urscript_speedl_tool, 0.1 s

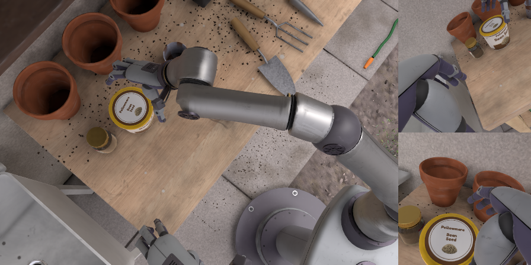R -161 837 250, -26 91 -33, -77 1 63, 106, tips 17 -32 124, 31 134 124, 5 135 125, -20 135 121. L -49 762 -97, 0 100 0, 79 0 -62, 106, tips 17 12 136, 28 -115 137, 5 -116 138, -18 -116 134. Camera 975, 0 98 19, 100 0 0

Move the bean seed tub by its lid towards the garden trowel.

speedl(in_tool([0.007, 0.003, 0.012, 0.00, 0.00, 0.00]), a=5) # right
rq_move(0) # right
set_thumb([0.000, 0.000, 0.000]) # right
set_index([0.000, 0.000, 0.000]) # right
set_middle([0.000, 0.000, 0.000]) # right
set_ring([0.000, 0.000, 0.000]) # right
speedl(in_tool([0.000, 0.000, 0.000, 0.00, 0.00, 0.00]), a=5) # left
rq_move(0) # left
set_thumb([0.000, 0.000, 0.000]) # left
set_index([0.000, 0.000, 0.000]) # left
set_middle([0.000, 0.000, 0.000]) # left
set_ring([0.000, 0.000, 0.000]) # left
